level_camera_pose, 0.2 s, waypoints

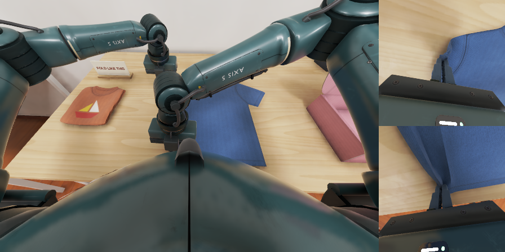R -45 363 157, -5 99 -14, 100 5 -6, 4. L -104 343 462, -2 98 18, 100 3 -4, 4. Base. Head 0 55. Camera 1165, 0 82 57, 100 0 0
R489591289495599486600505494004 L474586366498598518600503496004 B500500500 E500500

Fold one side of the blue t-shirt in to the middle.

R490590289492599487600508494000 L477582366498598518600503496007
